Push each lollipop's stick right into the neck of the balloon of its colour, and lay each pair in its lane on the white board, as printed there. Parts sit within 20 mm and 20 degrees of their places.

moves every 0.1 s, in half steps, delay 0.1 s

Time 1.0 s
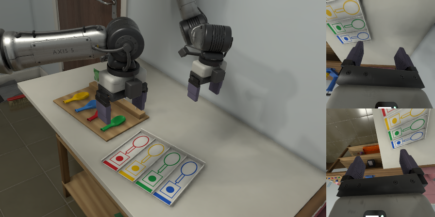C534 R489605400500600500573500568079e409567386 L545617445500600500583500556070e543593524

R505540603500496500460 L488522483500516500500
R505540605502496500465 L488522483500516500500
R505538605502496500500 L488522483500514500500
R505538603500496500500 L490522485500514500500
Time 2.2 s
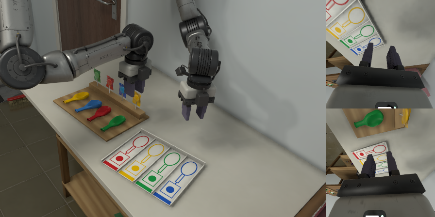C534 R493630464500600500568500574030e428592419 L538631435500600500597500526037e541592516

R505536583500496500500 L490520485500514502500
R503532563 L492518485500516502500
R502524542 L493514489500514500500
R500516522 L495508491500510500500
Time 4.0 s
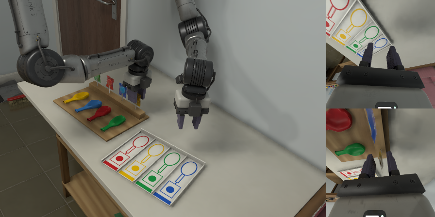C534 R494651482499600500566501575030e430597432 L535636431500600500599500512037e541591513

hold
hold
L500500500500502500500
hold
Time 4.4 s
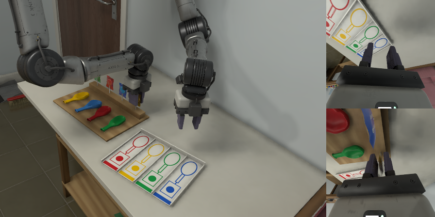C534 R494652482500600500566500575009e430597432 L535636431500600500599500512037e541591513

R500496500 L498500502500508500500
R500490500 L491500505500512500500
R500472498 L477500512500516500500
R500452498e505494487 L460500520500518500500
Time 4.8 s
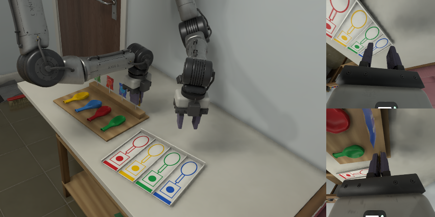C534 R494651482500600500566500575006e430597432 L534636432500600500600500506037e541591513

R498440500e508494485 L439500530500518500500
R496442500502500498500e503496486 L424502536500518500500
R486462499507502495500e482498484 L413502543500518500500
R473484493511504489500 L409500545500518500500
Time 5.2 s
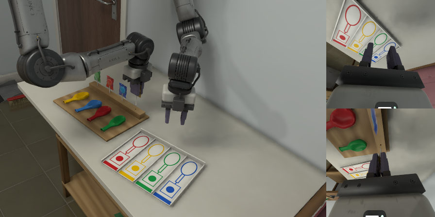C534 R493639482501600501566499575006e430596428 L521636438500600500600500493037e537594519

R449498487516504480500 L407500544500518500500
R429502482523506474500 L405502544500518502500
R412502477525506471500 L405500544500518502500
R404500474527508471500e349460446 L407500544500518500500
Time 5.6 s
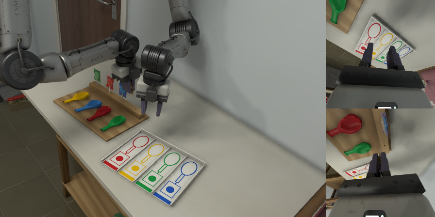C534 R482639479516598514567479571006e407594420 L502636447500600500598500480037e531598524

R400500473527508471500e349442448 L409500545500518500500
R398500473527508471500e352428454 L409500545500518500500
R398500473525506471500 L409500545502518500500
R398500473525506471500 L409502545502518500500
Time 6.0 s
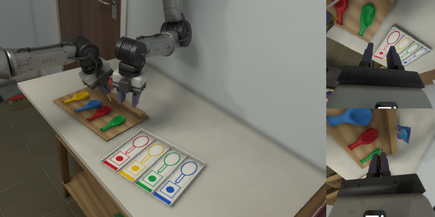C534 R462639474537588530564453561006e377580411 L484636457500600500595500468037e523600527

R398498473527506471500 L409500545500518500500
R400498471527508469500 L409500545500518500500
R400496471527508469500 L409500545500518500500
R398496473527508471500 L409500545500518500500e460506502
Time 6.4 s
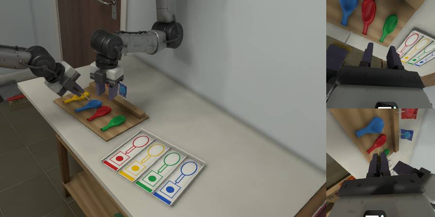C534 R441638468555572542554431548006e356561408 L465636466500600500590500456037e514602529

R406496474525506471500 L411500547500518500500
R416496477525506469500 L413502547502518500500
R436494481525508469500 L416504551502518502500
R455494487525508473500 L419508558500518502500
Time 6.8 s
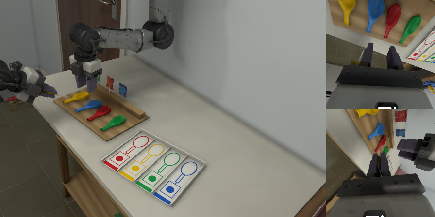C534 R422637463570550550539413531006e347551409 L446636476500600500583500444037e505603530

R479494494520504480500 L429524561500518500500
R492496497513502487500 L438544558500518500500
R500498498505502492500 L451560549500518500500
L464568536500516500500
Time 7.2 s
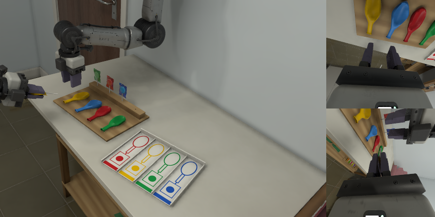C534 R417636461577534553528406519006e347552410 L432642488500600500575500434037e498603535

L480560522500512500500
L489546509
L496526502500502502500
R500500500 L500512502
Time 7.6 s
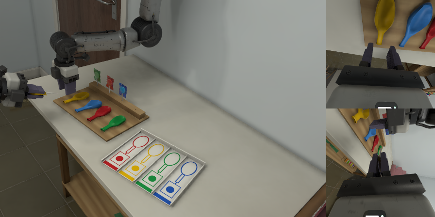C534 R417636462578534553528406519006e347552410 L428654492500600500570499429037e497603535

hold
hold
hold
L500504500
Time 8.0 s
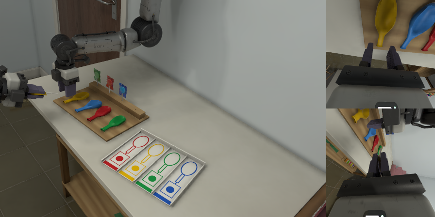C534 R417636462578534553528406519006e347552410 L428654492500600500570500429037e497603535

L500512500
L502528500
L502540502e501500492
L502542502
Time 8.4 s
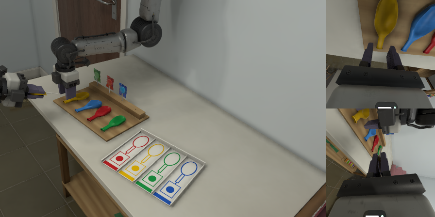C534 R417636462578534553528406519006e347552410 L428660492500600500570500429037e497603535

L500536500500500500464
L500524500
hold
L500502500
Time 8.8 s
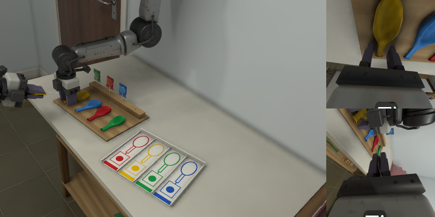C534 R417636462578534553528406519006e347552410 L428665492500600500570500429037e497603534

hold
hold
hold
hold
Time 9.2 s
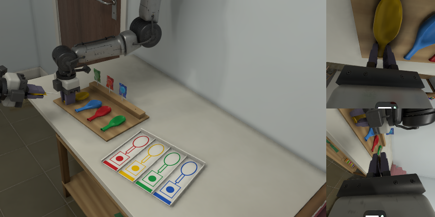C534 R417636462578534553528406519006e347552410 L428665492500600500570500429013e497603534

L500498500
L500492500
L502482500
L504466496
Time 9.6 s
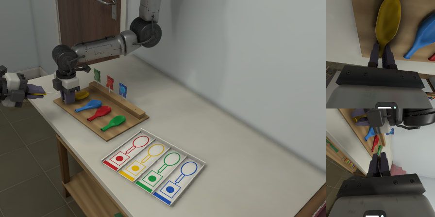C534 R417636462578534553528406519006e347552410 L428663492500600500570500429013e497603535

L509452491498502502500
L516444478493506507500
L528444465488510515500
L539454454486512519500
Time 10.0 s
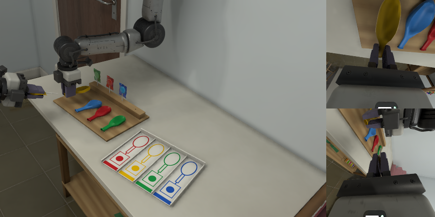C534 R417636462578534553528406519006e347552410 L431652488494600496568501426013e503603534

R504502502 L544466448482514520500
R511504507 L537482452482514522500
R522510516 L528492463482514520500e562492488
R532514523 L516498478486512517500
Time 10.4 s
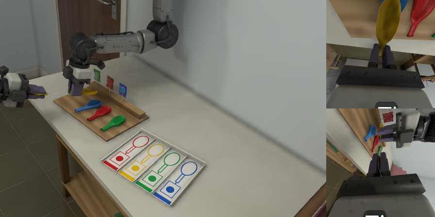C534 R419637463578534553528406519006e348554411 L439648479479597485560501420013e516602532

R537516526 L509498489489510513500
R528512521
R517508514 L500500498498502504500
R508502505
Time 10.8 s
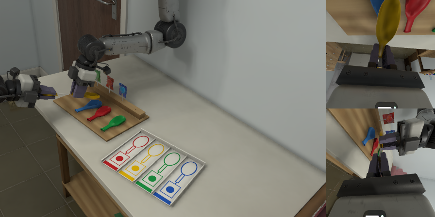C534 R425640467578534553528406519006e350559413 L440647477472594481556500417013e520601532

R502500500
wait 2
R500500500
R502500500
R508502505
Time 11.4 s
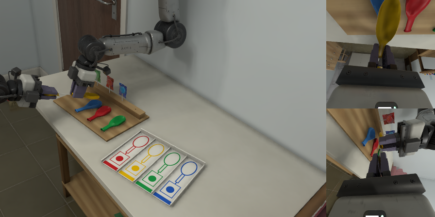C534 R425640467578534553528406519006e350559413 L440647477472594481556500417013e521601532

R515504510
R521508514
R522510516
R524510517
